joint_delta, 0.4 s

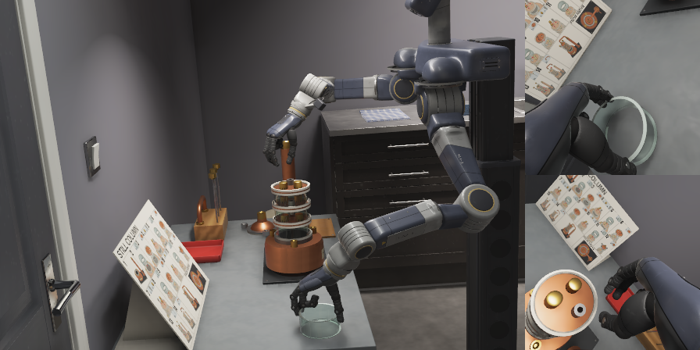R joints 25 89 -81 102 58 -76 57, 499 3 321, 4 3 -100, 93 37 5, 26, tips 15 27 124, 24 67 125, 6 67 125, -10 41 60, -21 40 55. L joints 92 44 -83 72 77 -61 -61, 433 434 35, 0 -1 -100, -86 51 0, 95, tips 15 8 124, 24 -102 125, 6 -102 125, -10 -41 65, -21 -39 59. Torso joints 615. Base. Camera 487 1875 753, 4 -97 -24, -100 -2 -8

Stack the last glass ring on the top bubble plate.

R575459509377584614224520t500489500i500510500m500510500r500499505l500500503 L500502500502500498503483t501463502i498524501m500519499r500500496l501500496 T498 B500500500
